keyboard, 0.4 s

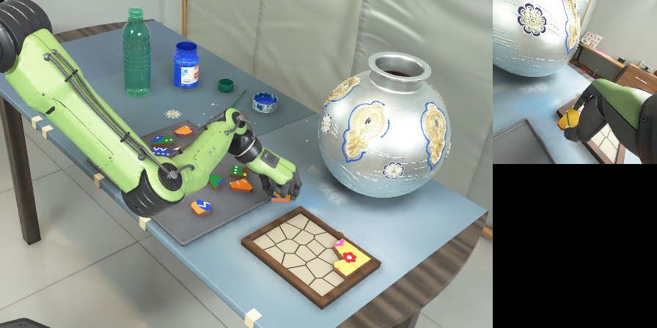R 150 862 1107, 20 97 15, 92 -13 -37, 27, tips 15 18 124, 15 74 125, 6 45 62, -10 43 56. Base. Camera 932, 5 58 81, 100 -8 0

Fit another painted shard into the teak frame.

> d61 f4 s82 i2 e17 l6 x15
